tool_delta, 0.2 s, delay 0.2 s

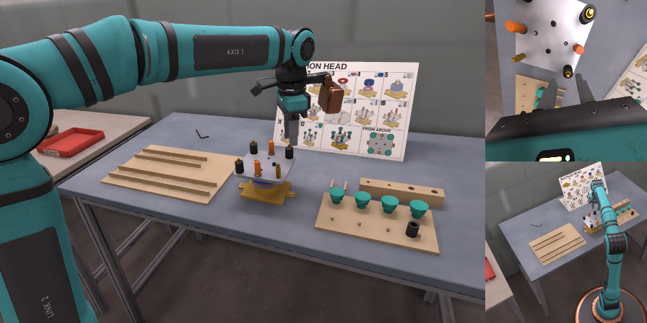R 100 343 691, 0 100 0, -14 0 99, 36. Camera 1315, -4 51 86, 100 8 0

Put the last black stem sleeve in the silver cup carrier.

R437420497
